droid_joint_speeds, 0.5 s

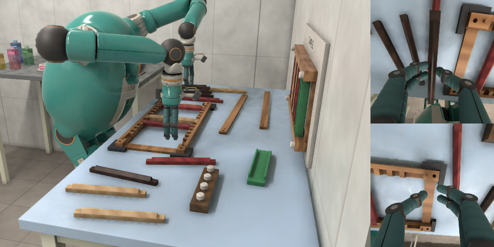R joints 61 98 -43 110 -82 84 -69, 424 -420 69, 0 0 -100, 16 -99 0, 18, tips 0 -18 145, 12 17 147, -12 17 146. L joints 124 64 -98 134 -83 70 6, 346 123 70, 2 1 -100, 6 -100 -1, 11, tips 0 14 145, 12 -14 146, -12 -14 147. Torso joints 433. Base. Camera 680 -1344 458, -21 91 -35, 97 23 1

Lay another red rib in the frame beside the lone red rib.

[-0.07, -0.06, -0.04, -0.43, -0.01, -0.04, -0.53, 0.86, 0.000, 0.000, 0.000, 0.000, 0.000, 0.000, 0.000, 0.000, 0.000, 0.03, -0.68, 0.09, -0.44, 0.03, -0.01, 0.16, 1.00, 0.000, 0.000, 0.000, 0.000, 0.000, 0.000, 0.000, 0.000, 0.000, 0.001, 0.000, 0.000, 0.000]
